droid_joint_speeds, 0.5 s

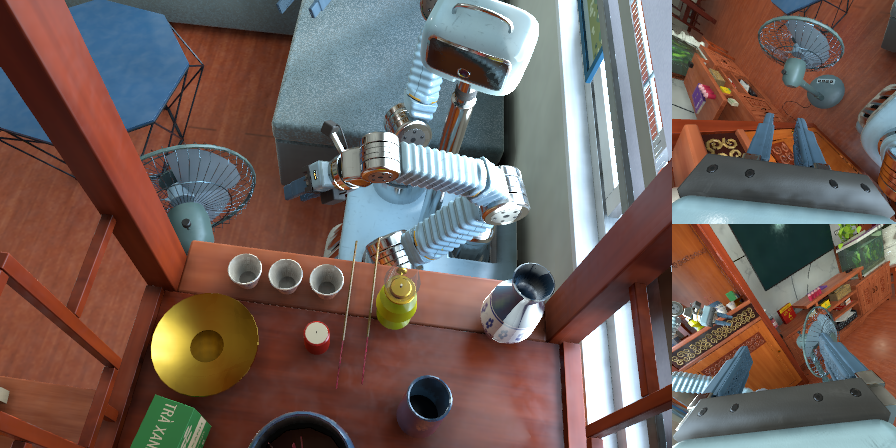R joints -18 -13 -46 97 58 94 100, 378 -316 957, 39 92 -7, 87 -39 -31, 94. L joints 30 -46 22 101 9 76 100, 280 239 984, 69 -4 -73, -67 -42 -61, 30. Torso joints 238. Camera 129 848 1966, 6 -49 -87, -99 -14 1

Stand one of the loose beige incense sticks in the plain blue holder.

[0.00, 0.00, 0.00, 0.00, 0.00, 0.00, 0.00, 0.00, 0.06, 0.11, 0.06, -0.58, -0.71, 0.86, -0.62, 0.69, 0.000]
